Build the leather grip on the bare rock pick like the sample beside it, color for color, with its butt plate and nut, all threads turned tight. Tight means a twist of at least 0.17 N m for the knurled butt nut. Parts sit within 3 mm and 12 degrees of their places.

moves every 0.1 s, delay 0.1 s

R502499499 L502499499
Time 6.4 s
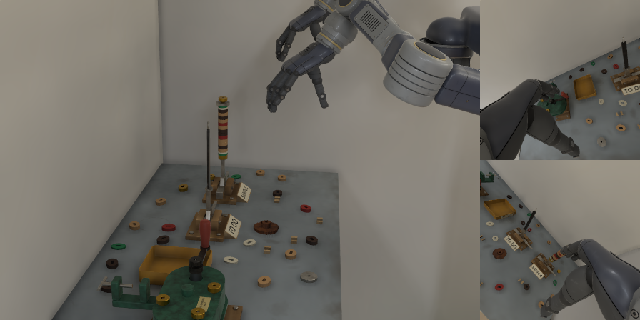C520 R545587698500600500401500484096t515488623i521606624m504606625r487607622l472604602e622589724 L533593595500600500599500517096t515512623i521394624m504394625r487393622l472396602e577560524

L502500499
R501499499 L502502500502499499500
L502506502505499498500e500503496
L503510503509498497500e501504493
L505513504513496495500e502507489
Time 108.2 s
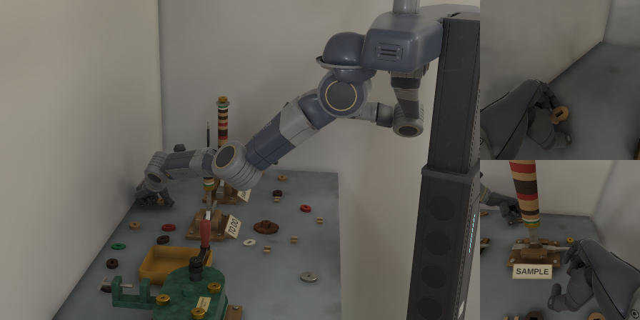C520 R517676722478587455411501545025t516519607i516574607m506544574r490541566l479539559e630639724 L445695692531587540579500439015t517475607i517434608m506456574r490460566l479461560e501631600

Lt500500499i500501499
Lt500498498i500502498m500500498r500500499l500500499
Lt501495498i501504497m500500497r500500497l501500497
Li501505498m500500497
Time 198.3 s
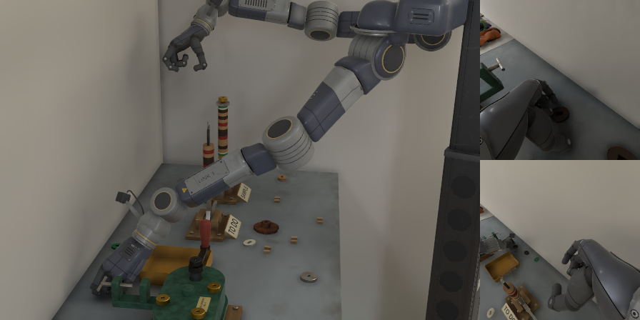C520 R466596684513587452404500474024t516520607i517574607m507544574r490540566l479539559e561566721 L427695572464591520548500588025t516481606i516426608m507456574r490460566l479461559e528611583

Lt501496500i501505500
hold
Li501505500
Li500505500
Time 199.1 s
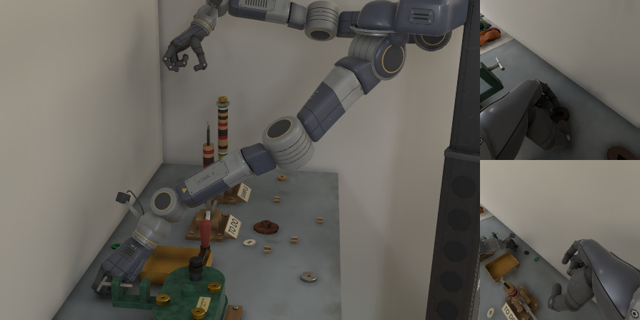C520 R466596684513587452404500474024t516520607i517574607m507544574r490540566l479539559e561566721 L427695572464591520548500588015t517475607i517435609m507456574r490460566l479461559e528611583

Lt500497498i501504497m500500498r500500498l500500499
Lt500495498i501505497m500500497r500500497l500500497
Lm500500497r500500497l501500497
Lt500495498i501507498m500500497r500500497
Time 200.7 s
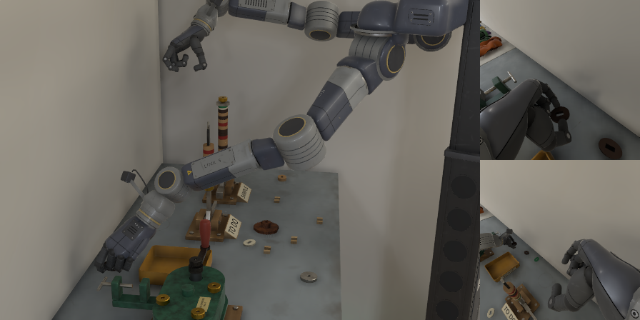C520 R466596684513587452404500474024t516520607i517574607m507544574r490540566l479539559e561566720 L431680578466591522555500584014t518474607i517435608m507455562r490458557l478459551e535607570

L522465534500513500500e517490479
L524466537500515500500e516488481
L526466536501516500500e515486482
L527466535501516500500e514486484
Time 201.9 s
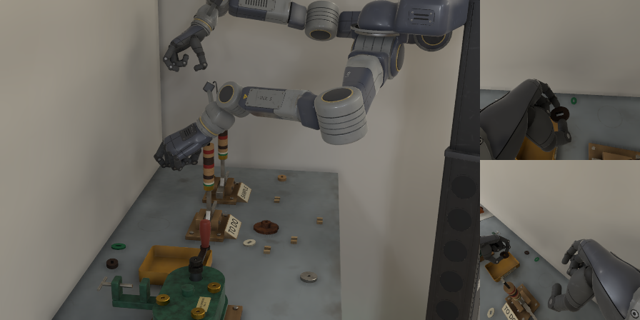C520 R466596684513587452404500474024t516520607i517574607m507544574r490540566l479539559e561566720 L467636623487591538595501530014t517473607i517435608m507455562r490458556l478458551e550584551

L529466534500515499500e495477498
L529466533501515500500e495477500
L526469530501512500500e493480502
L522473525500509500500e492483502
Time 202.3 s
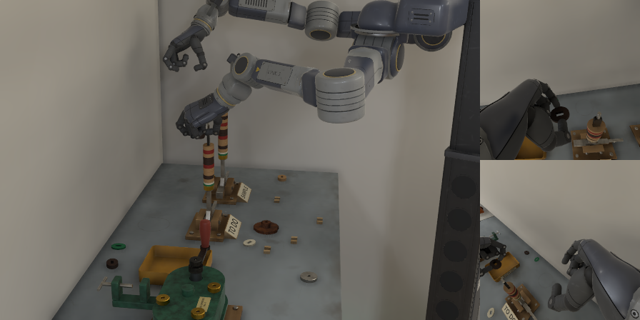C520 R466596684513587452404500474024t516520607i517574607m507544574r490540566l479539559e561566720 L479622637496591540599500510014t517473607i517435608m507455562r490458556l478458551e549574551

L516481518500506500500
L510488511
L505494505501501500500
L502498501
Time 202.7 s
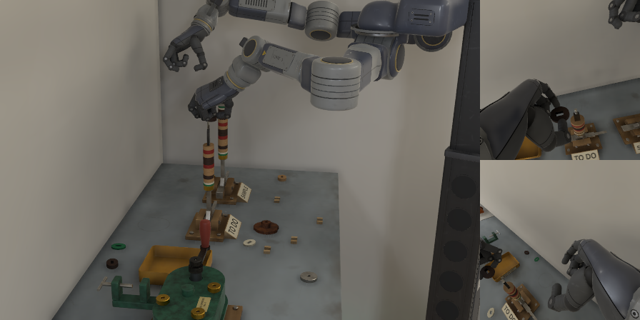C520 R466596684513587452404500474024t516520607i517574607m507544574r490540566l479539559e561566720 L484616643498591541600500504014t517473607i517435608m507455562r490458556l478458551e547571552

hold
hold
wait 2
L501499503500501500500
L500499506
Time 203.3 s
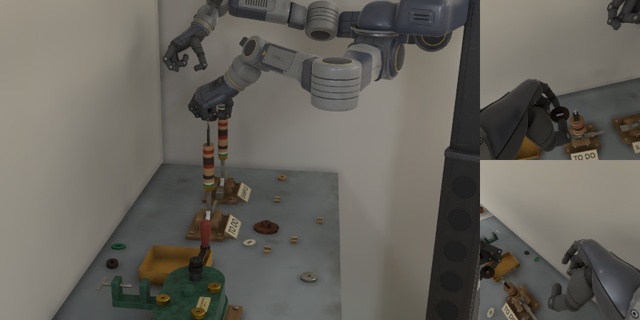C520 R466596684513587452404500474024t516520607i517574607m507544574r490540566l479539559e561566720 L483616643498591541600500504014t517473607i517435608m507455562r490458556l478458551e546571552

L498499511500502500500
L497500515499504500500
L497501515499504500500
L498503513500503500500
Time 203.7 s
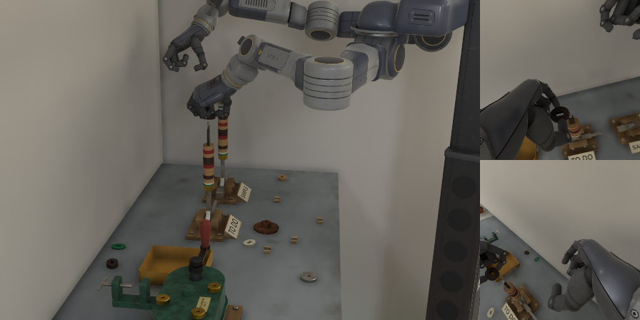C520 R466596684513587452404500474024t516520607i517574607m507544574r490540566l479539559e561566720 L482616648500592540600500500014t517473607i517435608m507455562r490458556l478458551e541571555

L500506509
L501509504500501501500e496505503
L501511501e498505502
L501511500e499506501
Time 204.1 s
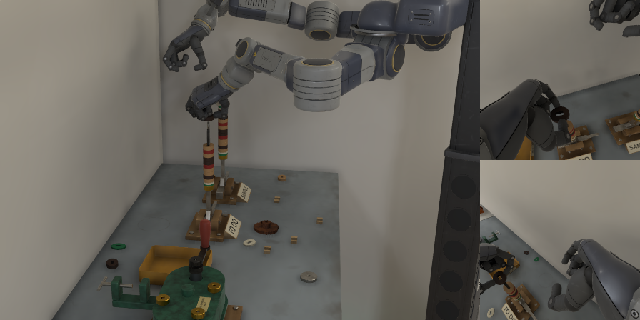C520 R466596684513587452404500474024t516520607i517574607m507544574r490540566l479539559e561566721 L481620651501591540600500497014t517473607i517435608m507455562r490458556l478458551e539573556

L502512500
L502512501
L501516501
L501519500500500500500
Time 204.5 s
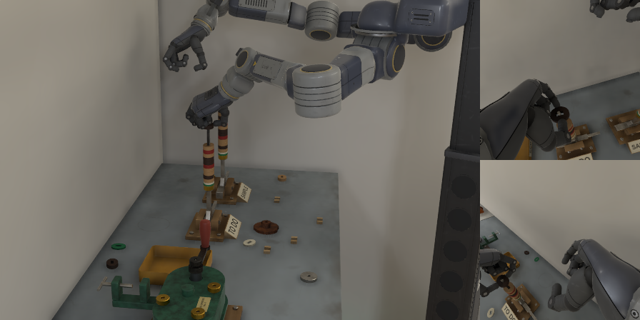C520 R466596684513587452404500474024t516520607i517574607m507544574r490540566l479539559e561566720 L481626651501591540600500497014t517474607i517435608m507455562r490458556l478458551e539578556

L501521500
L501520500e500511502
L501513500
L501506500
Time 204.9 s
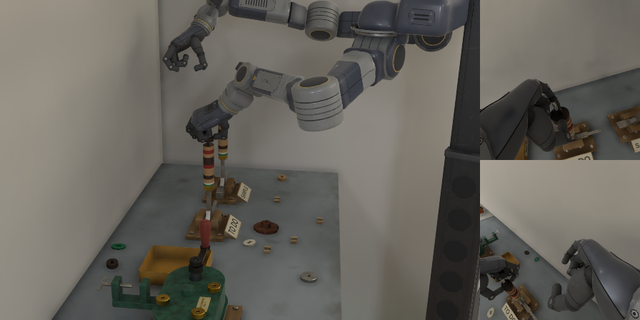C520 R466596684513587452404500474024t516520607i517574607m507544574r490540566l479539559e561566720 L481634651501591541600500497014t517473607i517435608m507455562r490458556l478458551e540582557

hold
hold
hold
hold
Lt499496498i501506498
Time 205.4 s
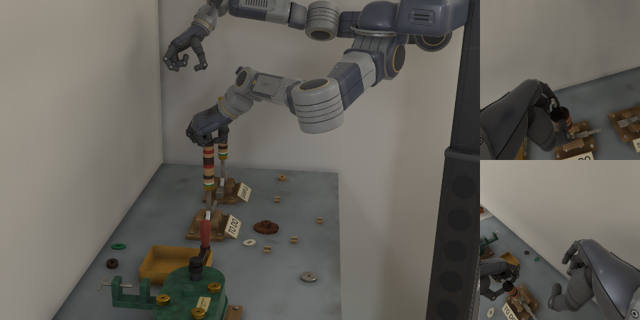C520 R466596684513587452404500474024t516520607i517574607m507544574r490540566l479539559e561566720 L481636651501591541600500497014t517473607i517435608m507455562r490458556l478458551e540583557

Lt499499499i500502499
Lt500501500i500499500
Lt500502500i500498500
Lt500504501i500496500
Lt499505500i499496500
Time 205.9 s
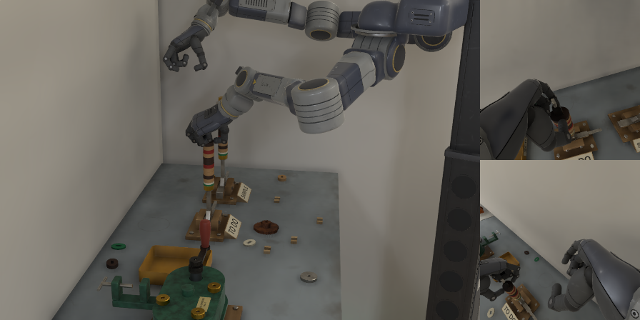C520 R466596684513587452404500474024t516520607i517574607m507544574r490540566l479539559e561566720 L481636651501591540600500497016t518475607i517434608m507455562r490458556l478458551e540583557

Lt499507500i499493500m500501505r500500503l501502502
Lt499503499i499495499m500502507r500501504l500501503
Lm500501508r500502507l501502505
Lm499500506r500500504l500501503
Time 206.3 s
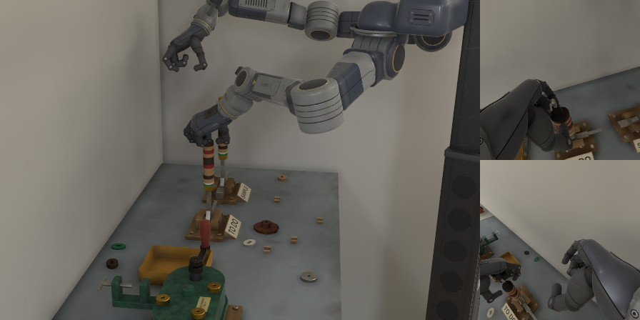C520 R466596684513587452404500474024t516520607i517574607m507544574r490540566l479539559e561566720 L481636651501591540600500497025t517481607i516427608m507456567r490458559l478459553e540583557

Lm499500505r500500503l501502503
L502498499r500500502l501501503
L502495498r500500502
L503491495r500500502
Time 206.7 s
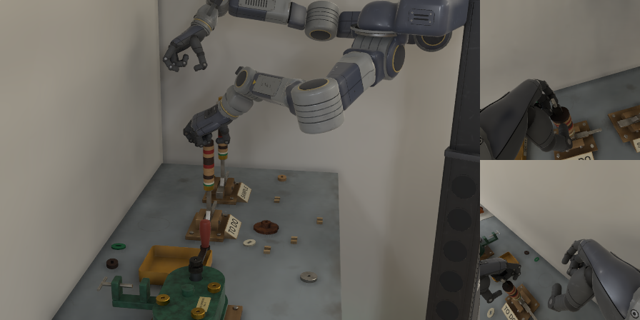C520 R466596684513587452404500474024t516520607i517574607m507544574r490540566l479539559e561566720 L481636650501591540600500497025t516481606i516426607m506457574r490459564l479461557e540583557

L505489490500498500500l500500501
L513488485500495500500r500501501
L521488482500493500500
L529491484500492500500e523499489
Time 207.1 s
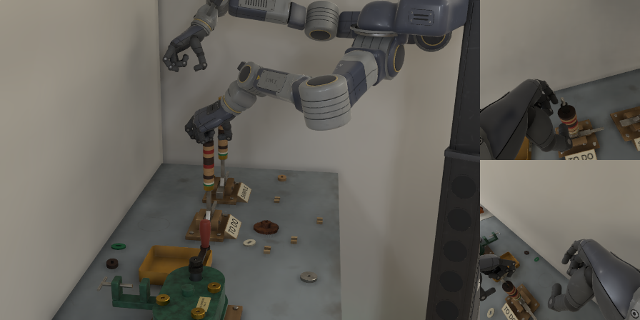C520 R466596684513587452404500474024t516520607i517574607m507544574r490540566l479539559e561566720 L485631645499591541600500502025t516481606i516426607m506457574r490459566l479462559e547581552

L534496491501492500500e521505492
L533504506501494500500e506514500
L529509521501498500500
L526513534501502500500
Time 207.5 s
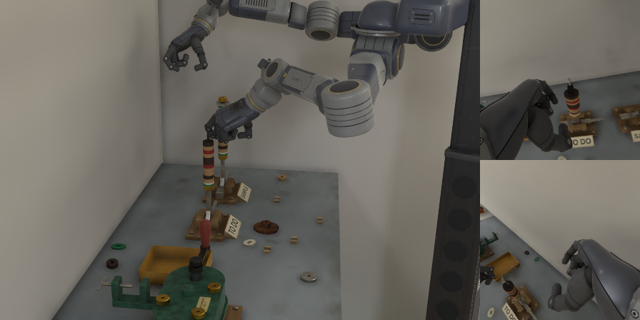C520 R466596684513587452404500474024t516520607i517574607m507544574r490540566l479539559e561566720 L496630643495591541599500512025t516481606i516426607m506457574r490460566l479462559e553584550

L524515542501504500500e465528528
L523516546501505500500e462528533
L523516545501505500500e466530538
L524516545501505500500e470530542
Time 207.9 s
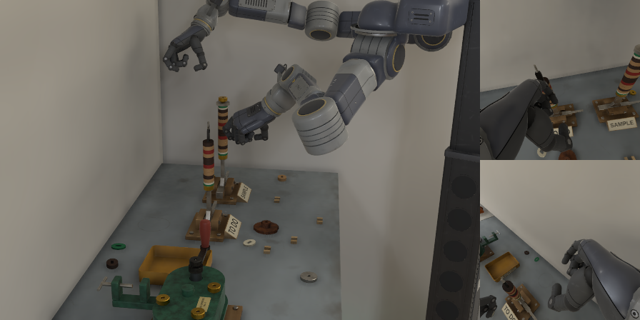C520 R466596684513587452404500474024t516520607i517574607m507544574r490540566l479539559e561566720 L508637662497590543600500506025t516481606i516426607m506457574r490460566l479462559e536600565

L524515545501505500500e473528545
L523515545501505500500e479527546
L523516544502504500500e485525546
L522518544502504500500e490523545
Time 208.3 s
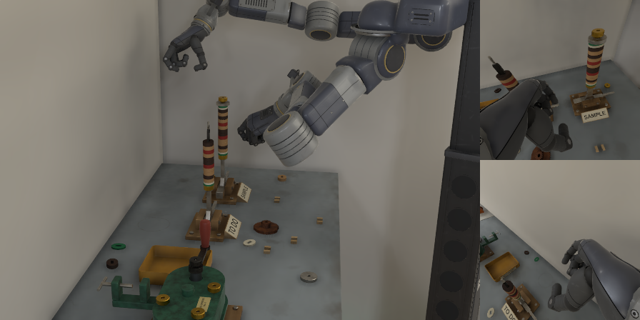C520 R466596684513587452404500474024t516520607i517574607m507544574r490540566l479539559e561566720 L518644682501589545600500499025t516481606i516426607m506457574r490460566l479462559e527612586

L520520543501504500500e494521544
L517524541501503500500e499519541
L515528540502502500500e503518537
L513531539502502501500e506517535
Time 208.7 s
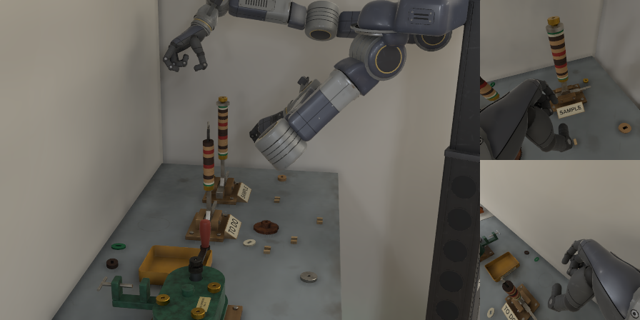C520 R466596684513587452404500474024t516520607i517574607m507544574r490540566l479539559e561566720 L526655701503589546600499494025t516481606i516426607m506457574r490460566l479462559e526621604

L512533538e508516533
L511534537501501500500e509513533
L511534538502502500500e509511533
L510534538e510509534
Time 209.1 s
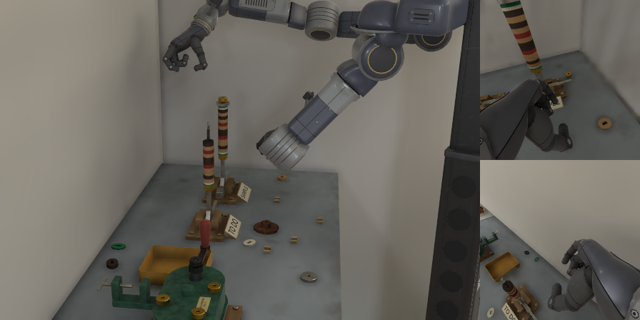C520 R466596684513587452404500474024t516520607i517574607m507544574r490540566l479539559e561566720 L531670718504588548600500492025t516481606i516426607m506457574r490460566l479462559e530627619

L510534536501501500500e511506534
L509530532502501500500e510503532
L507524528
L504516520
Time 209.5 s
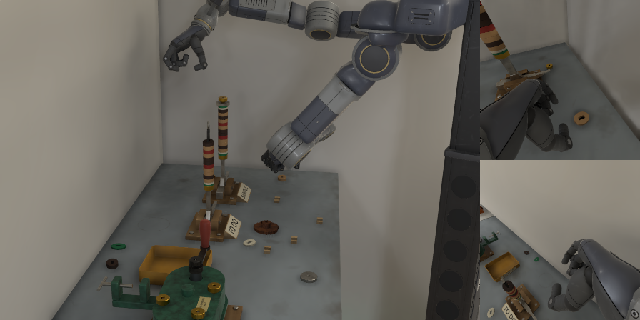C520 R466596684513587452404500474024t516520607i517574607m507544574r490540566l479539559e561566720 L536684733505587549599500490025t516481606i516426607m506457574r490460566l479462559e535629634

L502509511
L501503505
L501500501
hold
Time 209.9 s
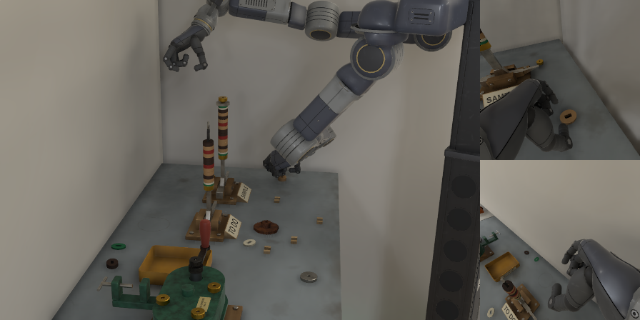C520 R466596684513587452404500474024t516520607i517574607m507544574r490540566l479539559e561566720 L537688737505587549599500490025t516481606i516426607m506457574r490460566l479462559e536629637

hold
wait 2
L500499500
hold
L500500499
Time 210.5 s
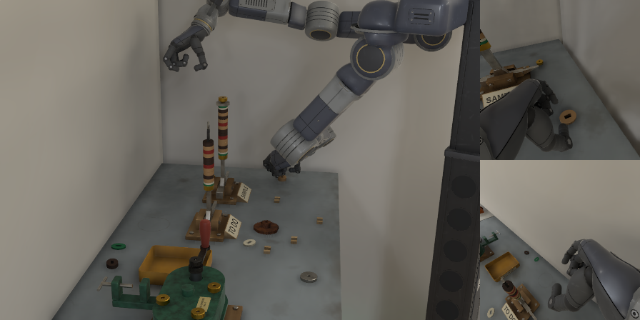C520 R466596684513587452404500474024t516520607i517574607m507544574r490540566l479539559e561566720 L536688737505587550599500490025t516481606i516426607m506457574r490460566l479462559e536629637

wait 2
L501499500
L501500501500501500500
L501503502
L502507504500501500500
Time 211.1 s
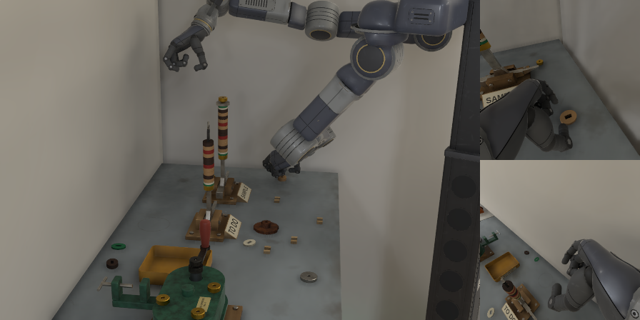C520 R466596684513587452404500474024t516520607i517574607m507544574r490540566l479539559e561566720 L536688737505587550599500489025t516481606i516426607m506457574r490460566l479462559e536629636

L502510506500501500500
L502511507500501500500
L502511506500501500500
L502508505
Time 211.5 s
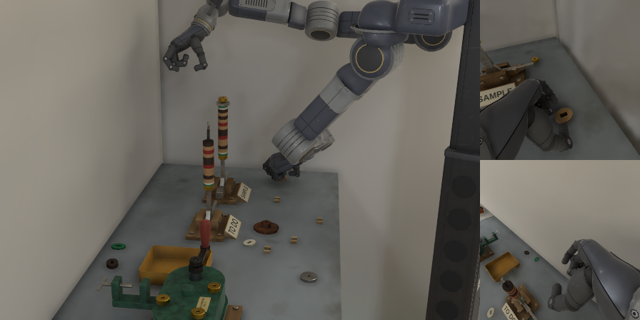C520 R466596684513587452404500474024t516520607i517574607m507544574r490540566l479539559e561566720 L537693740506587549599500488025t516481606i516426607m506457574r490460566l479462559e538629640

L501505503
L501503502
hold
hold
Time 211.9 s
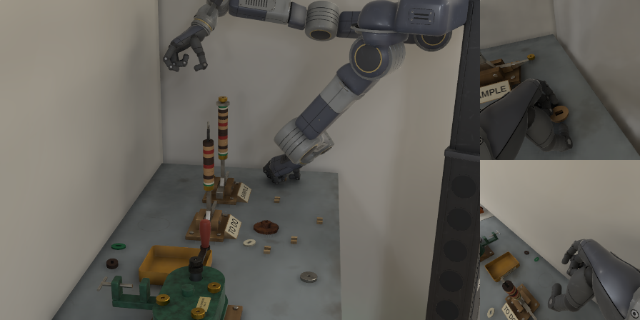C520 R466596684513587452404500474024t516520607i517574607m507544574r490540566l479539559e561566720 L537695741507587549599500487025t516481606i516426607m506457574r490460566l479462559e538629641

Lt500496500i500504500
Li501505500
Li501505500
Li501505500
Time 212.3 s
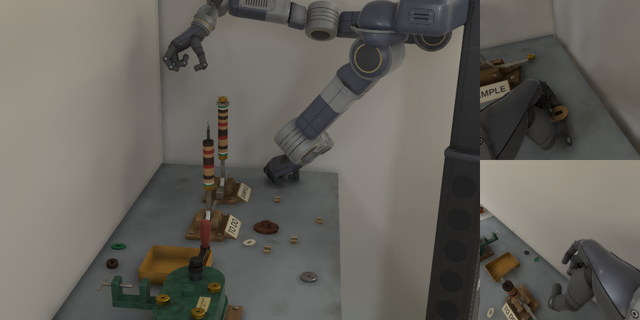C520 R466596684513587452404500474024t516520607i517574607m507544574r490540566l479539559e561566720 L537695742507587549599500487019t516477606i517430607m506457574r490460566l479462559e539629641

Lt501497500i501505500
Lt501497500i500505500
Lt501497500i500505500
Lt500501500i500501500
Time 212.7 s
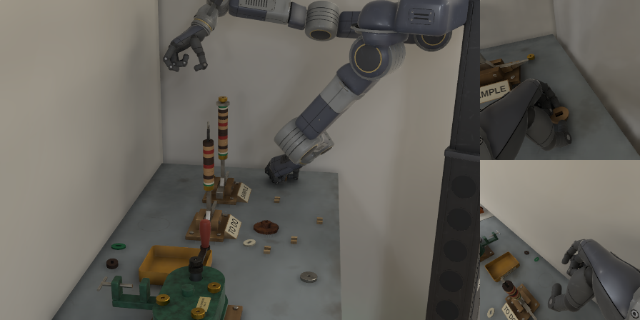C520 R466596684513587452404500474024t516520607i517574607m507544574r490540566l479539559e561566720 L537695742507587549599500487014t517475607i518435608m506457574r490460566l479462559e539629641

Lt500498499i501502499m500500499r500500499l500499499
Lt500495498i501504497m501500497r500500497l501499498
Lt500494498i501505497l501499497
Lt500494498i501507497m500500497r500500497
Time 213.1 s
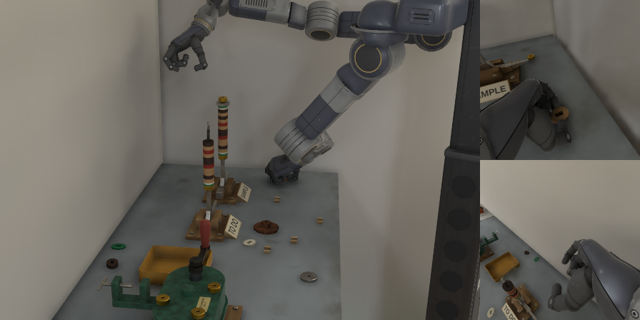C520 R466596684513587452404500474024t516520607i517574607m507544574r490540566l479539559e561566720 L537695742507587549599500487013t517474606i518435607m507457571r490460563l479461557e539629641

Lm500500497r500500497l500500498
Lm500500497r500500497l500500498
Lm500500497r500500497l500500498
L501499499
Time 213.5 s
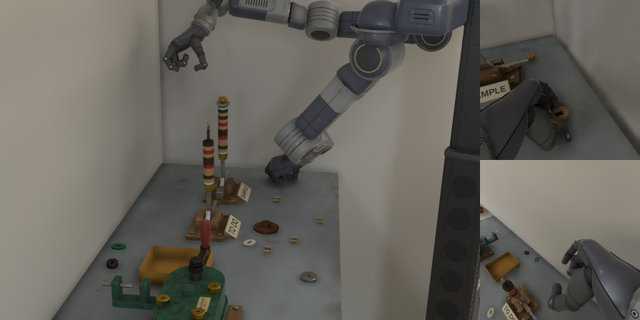C520 R466596684513587452404500474024t516520607i517574607m507544574r490540566l479539559e561566720 L537695742507587549599500487013t517473607i518435608m506457568r490460560l479460555e538629641

L501497499m500500497r500499497l500499498e496497501
L501493500
L500486500
L499481498m500499498r500499499l500499498
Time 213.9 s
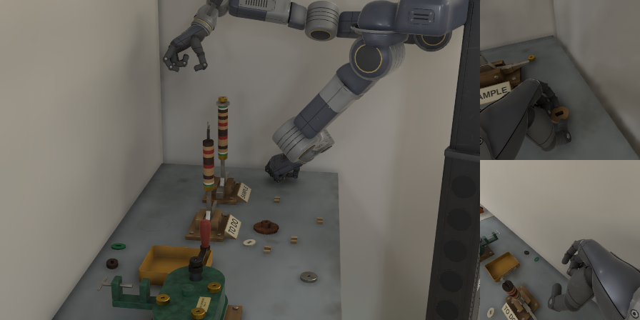C520 R466596684513587452404500474024t516520607i517574607m507544574r490540566l479539559e561566720 L537693741507587549599500487013t517473607i518435608m506457565r490459558l479459552e537628641

L497475492
L494471485e488496481
L489468476500501500500m500499499r499499499e485495472
L485467469e485495464
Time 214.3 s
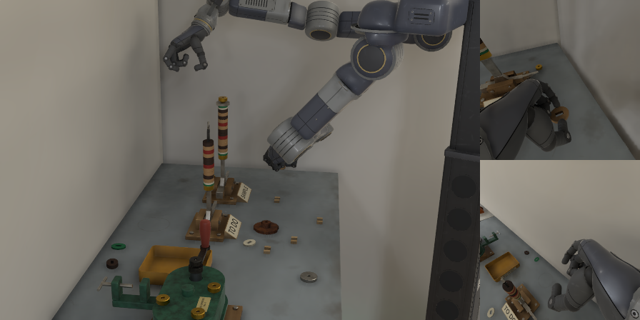C520 R466596684513587452404500474024t516520607i517574607m507544574r490540566l479539559e561566720 L534680735507587549599500487013t517473607i518435608m506456563r490458557l478459551e532627632

L483466464500501500500e486494460
L482466462e487490459
L482466462500501500500e488487459
L481465462e489484459
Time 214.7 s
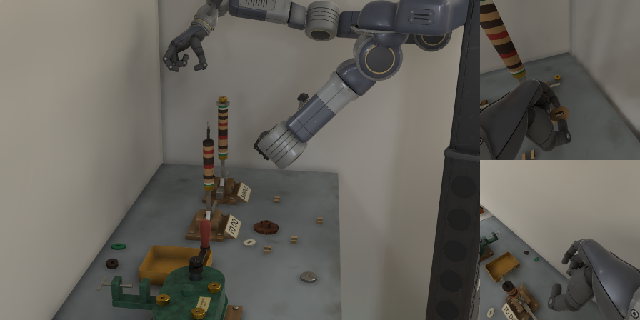C520 R466596684513587452404500474024t516520607i517574607m507544574r490540566l479539559e561566720 L526667721507586550599500486014t517473607i518435608m506455563r490458556l478458551e528625619

L481465462500501500500e490481459
L481465462e492478459
L482466461499501500500e494475458
L482466461e498473458
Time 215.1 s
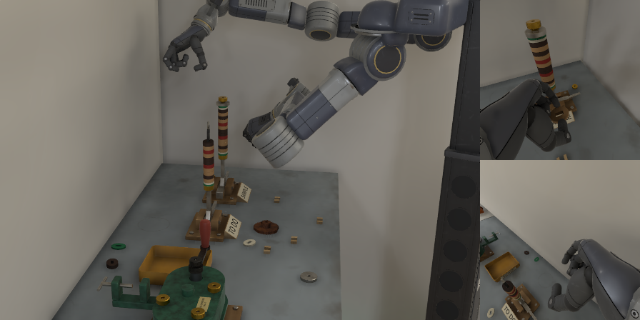C520 R466596684513587452404500474024t516520607i517574607m507544574r490540566l479539559e561566720 L517652704508586550599500485014t517473607i518435608m506455563r490458556l478458551e524617600

L481467462500501500500e502471457
L481467462500502500500e506468456
L481467461e510466457
L481467461500501500500e515465458
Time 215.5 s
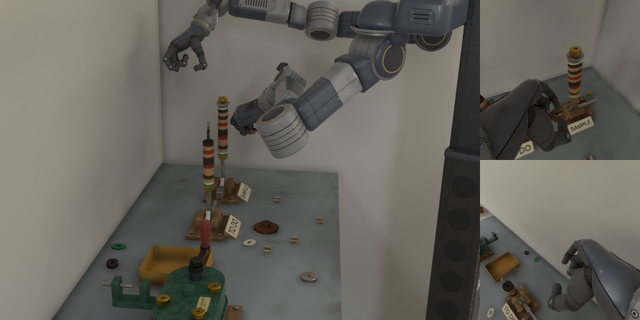C520 R466596684513587452404500474024t516520607i517574607m507544574r490540566l479539559e561566720 L507635684509586549598500483014t517473607i518435608m506455563r490458556l478458551e526600576

L481467461500501500500e519464461
L481467461e523463464
L481469461500501500500e527464467
L480472461e529467472
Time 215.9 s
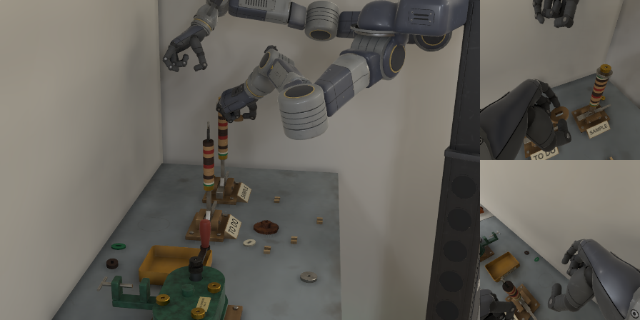C520 R466596684513587452404500474024t516520607i517574607m507544574r490540566l479539559e561566720 L498621667509587549598500481014t517473607i518435608m506455563r490458556l478458551e537584559

L478479460500501500500
L476487460
L476495463500500500500
L478501468
